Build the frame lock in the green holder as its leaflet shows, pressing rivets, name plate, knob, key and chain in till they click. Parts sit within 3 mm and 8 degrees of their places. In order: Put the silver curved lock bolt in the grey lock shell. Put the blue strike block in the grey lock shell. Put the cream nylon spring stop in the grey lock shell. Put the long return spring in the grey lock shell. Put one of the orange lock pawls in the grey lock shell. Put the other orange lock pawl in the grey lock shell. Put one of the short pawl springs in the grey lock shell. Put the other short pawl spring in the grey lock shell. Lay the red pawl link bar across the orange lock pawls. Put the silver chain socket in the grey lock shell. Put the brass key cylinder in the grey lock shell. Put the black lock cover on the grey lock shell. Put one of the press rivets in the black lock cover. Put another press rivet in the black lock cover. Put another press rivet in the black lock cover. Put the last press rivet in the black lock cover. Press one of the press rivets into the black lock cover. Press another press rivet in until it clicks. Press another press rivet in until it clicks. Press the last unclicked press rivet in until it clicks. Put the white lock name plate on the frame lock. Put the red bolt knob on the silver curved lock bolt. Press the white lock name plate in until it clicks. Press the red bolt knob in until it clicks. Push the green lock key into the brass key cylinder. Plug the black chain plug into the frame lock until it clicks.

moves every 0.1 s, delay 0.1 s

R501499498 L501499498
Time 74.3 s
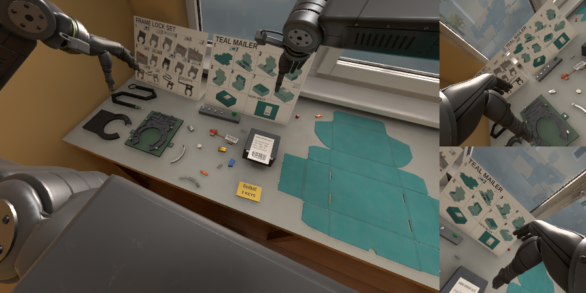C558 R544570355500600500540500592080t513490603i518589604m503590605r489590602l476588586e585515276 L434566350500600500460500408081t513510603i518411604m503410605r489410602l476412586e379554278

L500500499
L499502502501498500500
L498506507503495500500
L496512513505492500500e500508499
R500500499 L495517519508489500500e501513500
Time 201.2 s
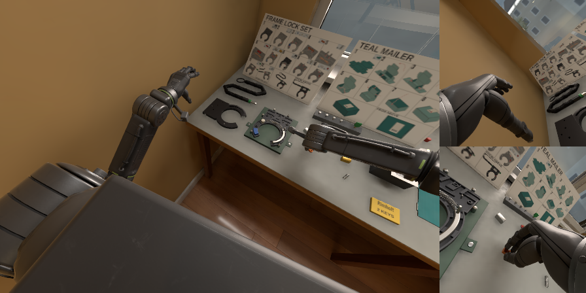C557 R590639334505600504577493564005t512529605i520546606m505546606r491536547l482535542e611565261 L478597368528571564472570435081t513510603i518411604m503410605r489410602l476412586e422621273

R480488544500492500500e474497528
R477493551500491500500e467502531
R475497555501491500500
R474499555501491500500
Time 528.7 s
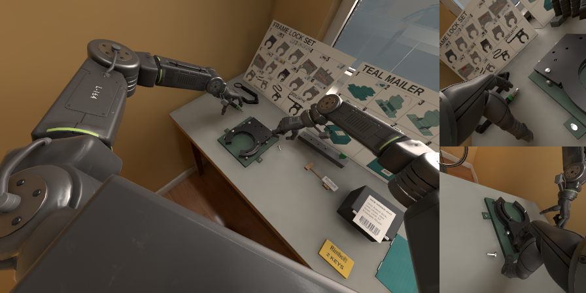C558 R566636346498600500402498519014t514521590i514558591m505537562r492534555l482533550e599572273 L516633385500600500417500444081t513511603i520411604m506410605r491467555l482467550e443554334

R499509497512480499500e494506502
R499509497512481499500e495505502
R500508497511483500500
R500507498509486500500
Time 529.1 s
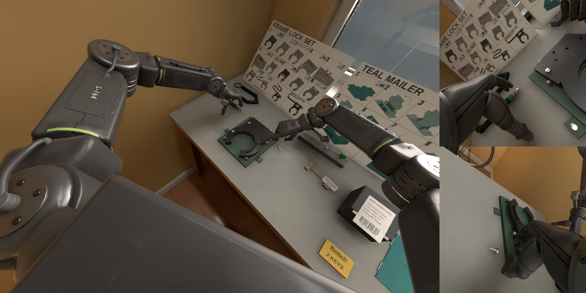C558 R565640345498599514400499495014t514521590i514558591m505537562r492534555l482533550e597574273 L516633385500600500417500444081t513511603i520411604m506410605r491467555l482467550e443554334

R500505498507488501500
R500504498505491501500
R500502498503494501500
R500501499502497500500
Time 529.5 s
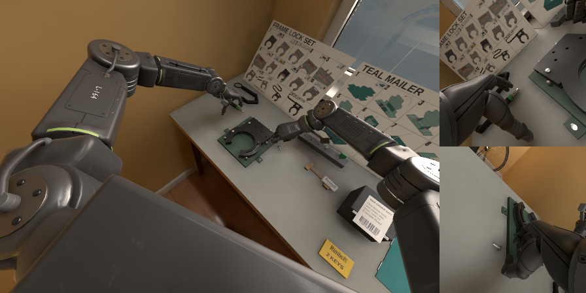C558 R565642346495598521402499482014t514521590i514558591m505537562r492534555l482533550e596576273 L516633385500600500417500444081t513511603i520411604m506410605r491467555l482467550e443554334

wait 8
R500499498
hold
hold
hold
R500503494
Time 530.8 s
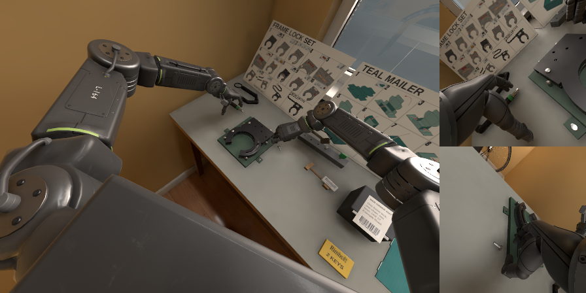C558 R565642346494597522402499480014t514521590i514558591m505537562r492534555l482533550e596576273 L516633385500600500417500444081t513511603i520411604m506410605r491467555l482467550e443554334

R500508490500499500500
R500514487500498501500
R500517487
R500515491
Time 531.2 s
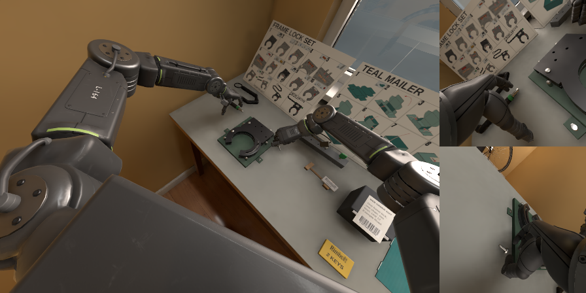C558 R565646343494597522402499479014t514521590i514558591m505537562r492534555l482533550e597578272 L516633385500600500417500444081t513511603i520411604m506410605r491467555l482467550e443554334

R500511494
R500506497
hold
hold
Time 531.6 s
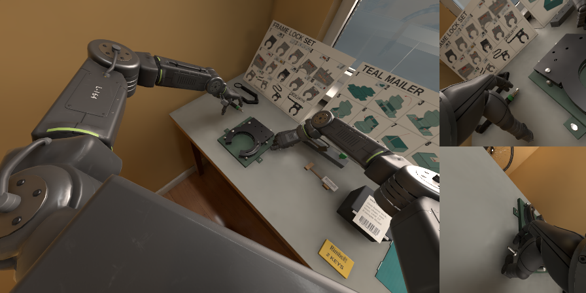C558 R565649341493597522402498478014t514521590i514558591m505537562r492534555l482533550e597580271 L516633385500600500417500444081t513511603i520411604m506410605r491467555l482467550e443554334

Ri500500501
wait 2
R500500499
Rt501501501i500499501
Rt501505500i501495500
Ri500495500
Ri500495500
Rt500502500i500496500
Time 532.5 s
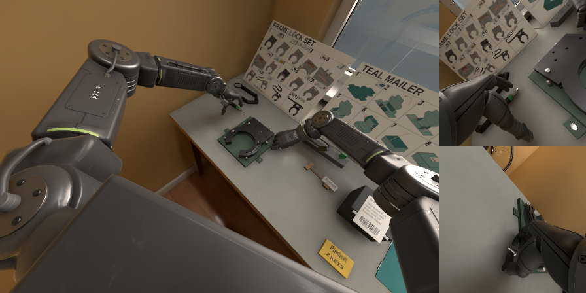C558 R565649342493597522402498478008t515525590i515554591m505537562r492534555l482533550e597580271 L516633385500600500417500444081t513511603i520411604m506410605r491467555l482467550e443555334

Ri501496500
Rt500502500i501496500
Rt500502500i501496500
Rt500503501i500496501
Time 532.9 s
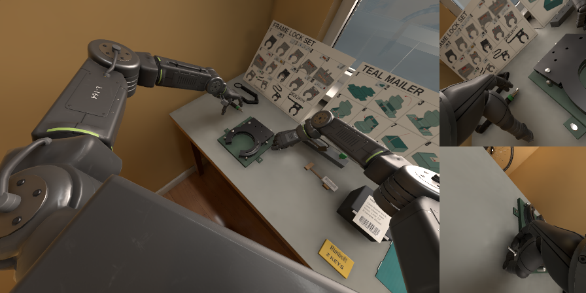C558 R565649342493597522402498478003t515527590i516549591m505537562r492534555l482533550e597580271 L516633385500600500417500444081t513511603i520411604m506410605r491467555l482467550e443555334

Rt500503501i500496501
Rt500503501i500496501
Rt500504500i500496500
Rt500504500
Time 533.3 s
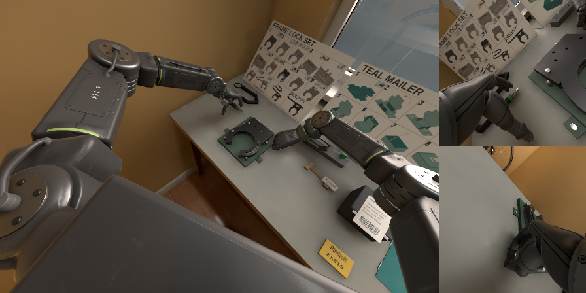C558 R565649342493597522402498478000t515530591i516545592m505537562r492534555l482533550e597580271 L516633385500600500417500444081t513511603i520411604m506410605r491467555l482467550e443555334

Rt500501499i500499499
Rt501503498i501497498m500500498r500500498l500500498
Rm500500497
Rt501504498i501496498r500500497
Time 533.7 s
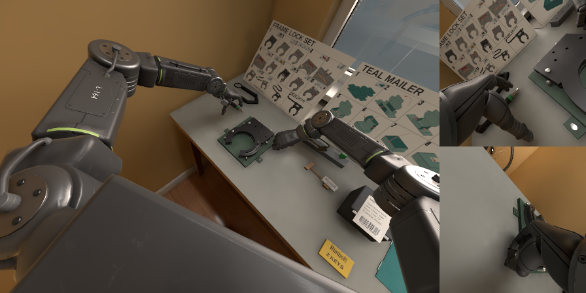C558 R565649342493597522402498478000t515531590i516544591m505537561r492534554l482533549e597580271 L516633385500600500417500444081t513511603i520411604m506410605r491467555l482467550e443555334

Ri500496499m500500497l501500498
hold
Rm500500497r500500498l501500498
hold
hold
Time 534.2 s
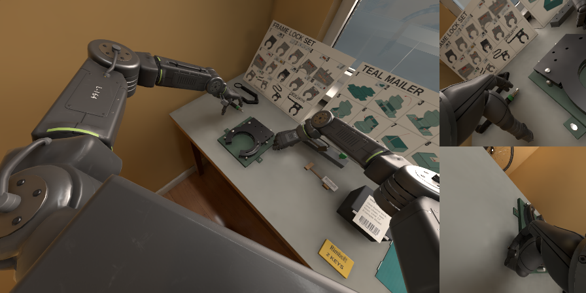C558 R565649342493597522402498478000t515531590i516543591m506537557r492533551l483533547e597580271 L516633385500600500417500444081t513511603i520411604m506410605r491467555l482467550e443555334

Rm500500498r500501498l500500498
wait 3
R500499498m500501499r500501499l500501500
R500497498
R500495498
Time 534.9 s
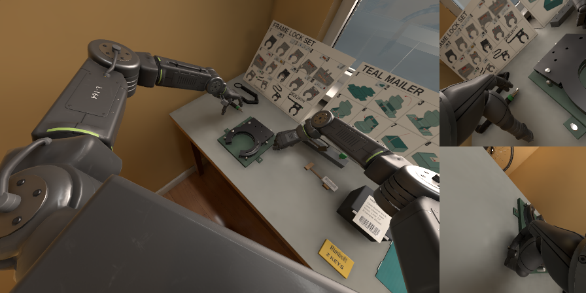C558 R565649342493597522402498478000t515531590i516543591m506537554r492535549l482533544e597580271 L516633385500600500417500444081t513511603i520411604m506410605r491467555l482467550e443555334

R499493499t500503499
R499494498501503500500t500501500i500498499m500499501
R500496498501506500500m500499502r500500501l500500501
R502498498500510500500
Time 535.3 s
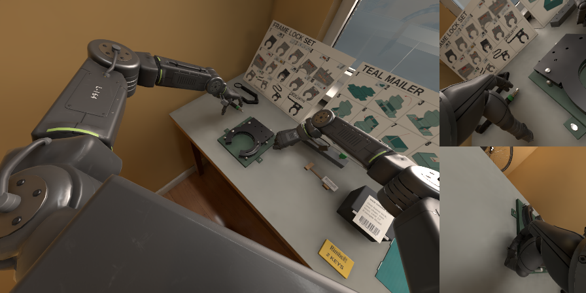C558 R565647341494597523402498480000t515531590i516543592m506537554r492535549l482534544e598579270 L516633385500600500417500444081t513511603i520411604m506410605r491467555l482467550e443554334

R502499497500513500500t500503499i500497498m500500502r500500502e511496492
R502499497500517500500
R502498497500520500500
R503499497500522501500
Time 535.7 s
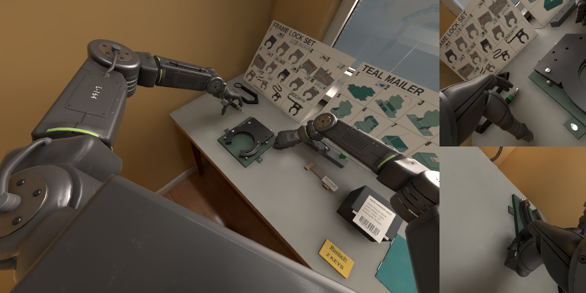C558 R566647341498597523400499496000t514531590i516543592m506537556r492535551l482534545e602578267 L516633385500600500417500444081t513511603i520411604m506410605r491467555l482467550e443554334

R503499497500522501500
R503499496500522500500
R503499496500522500500
R503499497500522500500
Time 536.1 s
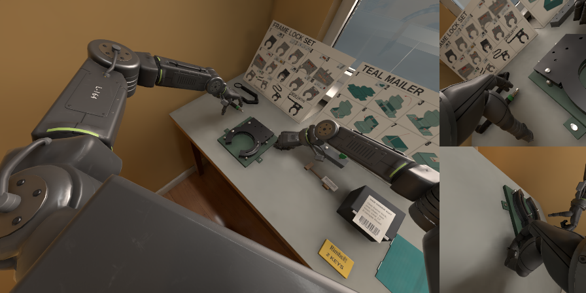C558 R567647340504597523402499522000t514531590i516543592m506537557r492535551l482534545e607577262 L516633385500600500417500444081t513511603i520411604m506410605r491467555l482467550e443555334

R502499497501522500500i501496498e509486496
R503499497501523500500i501496497
R502498497501523501500t501504499i501495497m500500499r500500499
R503499497500522501500l500500499
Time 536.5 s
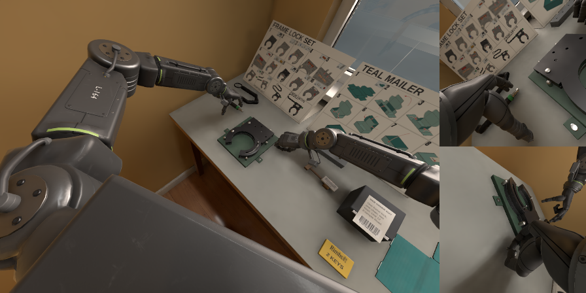C558 R569647340510597521412499547000t514531590i516543592m506537557r492535551l482534545e611572260 L516633385500600500417500444081t513511603i520411604m506410605r491467555l482467550e443555334

R502499497500522501500m500500498r499500498
R502499497500522500500t500504498
R501499497500522501500l500501499e501499499
R501499497500522501500
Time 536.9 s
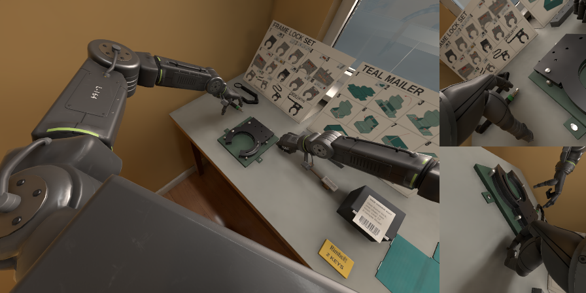C558 R570647339515597518426498567000t515531591i516543592m506537555r491535549l482534544e612566261 L516633385500600500417500444081t513511603i520411604m506410605r491467555l482467550e443555334

R502498497500522500500t500503499
R503498498500520500500t500502499i501497497m500500501l501500501
R503498499501518500500r500500501l501499501
R502499499501514500500m500500502
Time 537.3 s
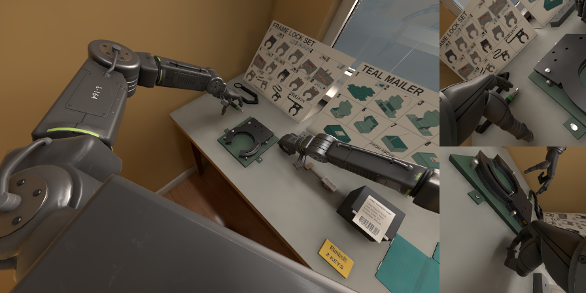C558 R571647338518597514445498583000t515531591i516543592m506537555r491535549l482535544e613571258 L516633385500600500417500444081t513511603i520411604m506410605r491467555l482467550e443555334

R501500499501511500500r500500501l500499501
R501502498
R500504499
R500505499
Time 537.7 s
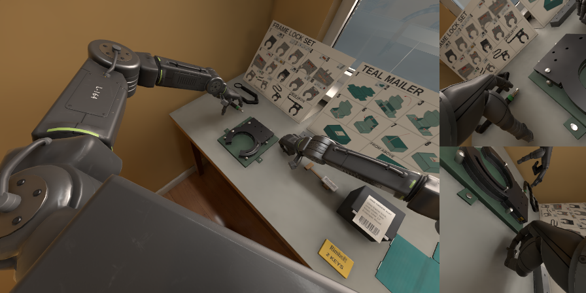C558 R571647338519597512455498589000t515531590i516544591m506537557r491535550l482534545e613575256 L516633385500600500417500444081t513511603i520411604m506410605r491467555l482467550e443555334

R499505499
hold
hold
hold
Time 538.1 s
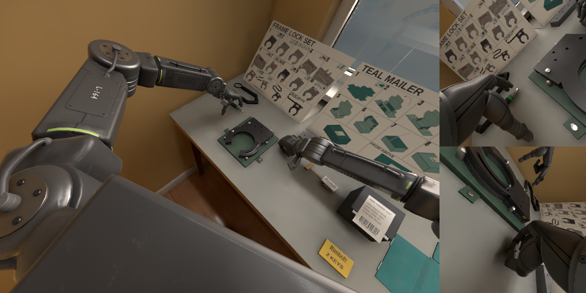C558 R571649338519597512455498589000t514531590i516544591m506537557r491535550l482534545e613576256 L516633385500600500417500444081t513511603i520411604m506410605r491467555l482467550e443555334

hold
hold
Ri501496498r500500501
Rt501503499
Ri500495498r501500500
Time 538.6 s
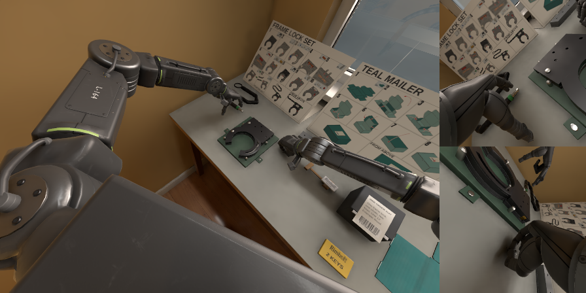C558 R571649338519597512455498589000t514531590i517544591m506537557r491535550l482534545e613576256 L516633385500600500417500444081t513511603i520411604m506410605r491467555l482467550e443555334

Rt501504499i500495497m500500499r500500499
Rr500500498l500501499
Rm500500498
Rr500501499
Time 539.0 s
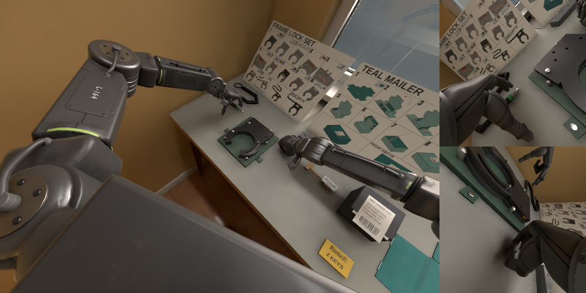C558 R571649338519597512455498589000t514531590i516543591m506537556r492535550l482534545e613576256 L516633385500600500417500444081t513511603i520411604m506410605r491467555l482467550e443555334

Rr500501499l501500499
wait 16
Rt501503499i500497498
Rt500501500i500499500
R500499499t500499500i500501500
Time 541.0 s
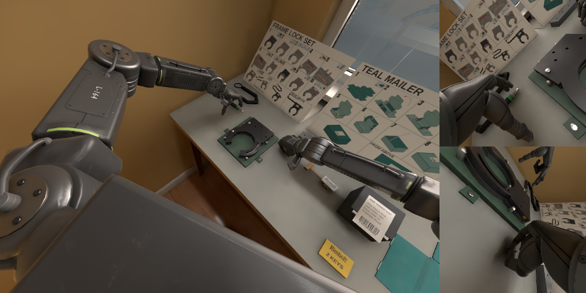C558 R571649338519597512455498589000t514531590i516543591m506537555r492536548l482534544e613576256 L516633385500600500417500444081t513511603i520411604m506410605r491467555l482467550e443555334

Rt500498500i500502500
Rt500497500i500503500
Rt500497500i500503500
Rt500493500i499509500m500500502r500500501l500500501
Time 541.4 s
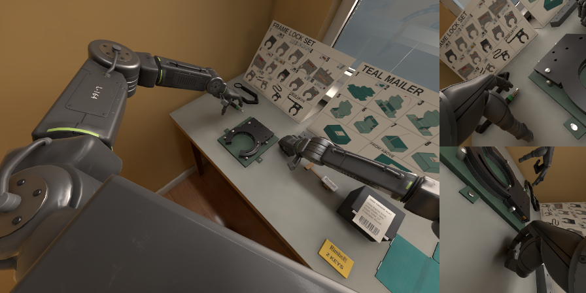C558 R571649338519597512455498589000t514529590i516545592m506537555r492536548l482534544e613576256 L516633385500600500417500444081t513511603i520411604m506410605r491467555l482467550e443555334

Rt500492501i499510500m500500505r500499504
Rt500495500r500500503l500499504
Ri499504500m500500505r500498505
hold
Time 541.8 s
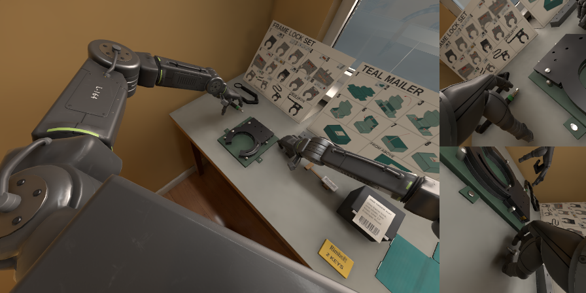C558 R571649338519597512455498589011t514522591i515555592m506537559r492535551l482534545e613576256 L516633385500600500417500444081t513511603i520411604m506410605r491467555l482467550e443555334

hold
R500499499m499500501r500500502l500500501
Rl500500501
Rl500500501
Rm500500501l500500501
R500499499
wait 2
Rl501500501
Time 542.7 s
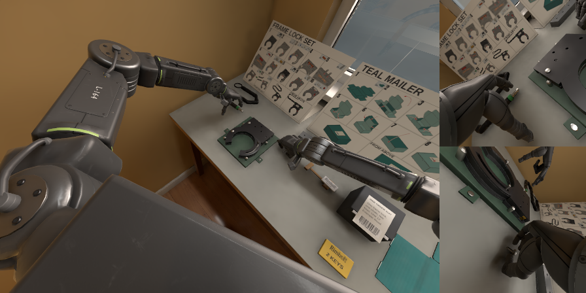C558 R571649338519597512455498589012t514522590i514557592m505536562r492534556l482533549e613576256 L516633385500600500417500444081t513511603i520411604m506410605r491467555l482467550e443555334

R500497499
R499494499
R499488499
R498481498
R498474498
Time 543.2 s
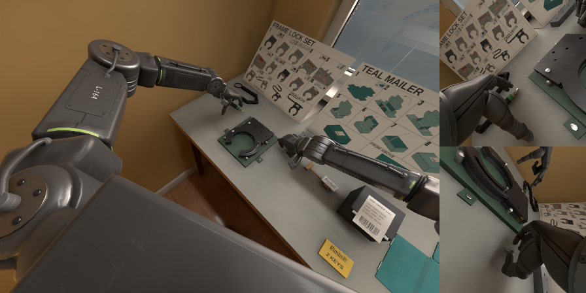C558 R571646338519597512455498589012t514522590i514557592m505536562r492534556l482533550e613575256 L516633385500600500417500444081t513511603i520411604m506410605r491467555l482467550e443555334

R498468497e506480501
R498467497
R498470497
R498476497
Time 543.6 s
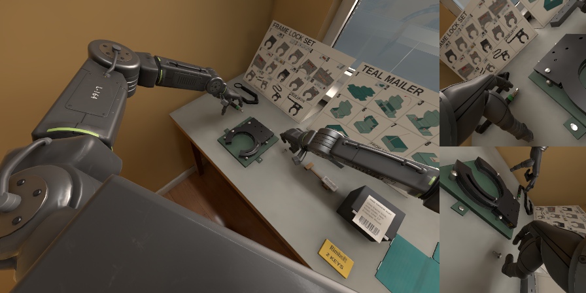C558 R570636338519597513455497589012t514522590i514557592m505536563r492534556l482533550e615569255 L516633385500600500417500444081t513511603i520411604m506410605r491467555l482467550e443555334

R499482498
R499488499
hold
hold
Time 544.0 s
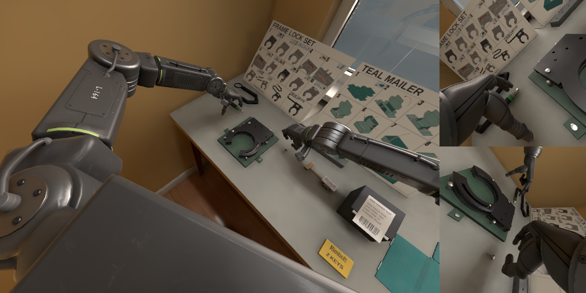C558 R570631337519597513455497589012t514522590i514557592m505536563r492534556l482533550e617566255 L516633385500600500417500444081t513511603i520411604m506410605r491467555l482467550e443555334

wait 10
Ri500501501
Rt501495506i499507507
Rt500485513i498518513
Rt501475513i498524511
Rt499473506i500524504
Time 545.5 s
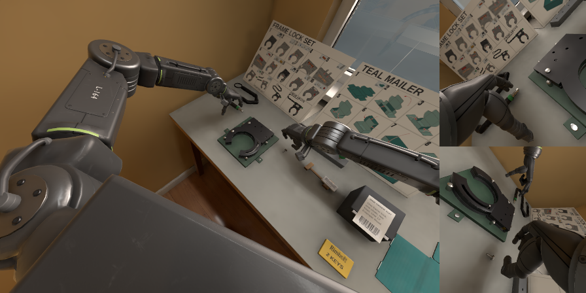C558 R570630337519597512455498589021t515517597i513565600m505537563r492534556l482533550e617565255 L516633385500600500417500444081t513511603i520411604m506410605r491467555l482467550e443555334

Rt498482501
Rt498491499
hold
hold
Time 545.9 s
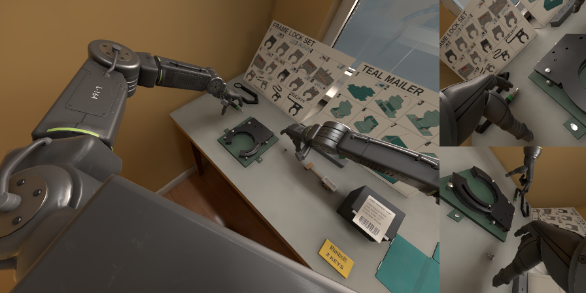C558 R570630337519597512455498589060t513490603i513589604m505537563r492534556l482533550e617565255 L516633385500600500417500444081t513511603i520411604m506410605r491467555l482467550e443555334

hold
R501497499498500502500t500505501i500490502
R502494500497500506500t500510501i500484501
R506493501495500510500t500512501i500484501
R509495502493500513500t500512500i500488500
R513499503491500516500t500511500i500488500
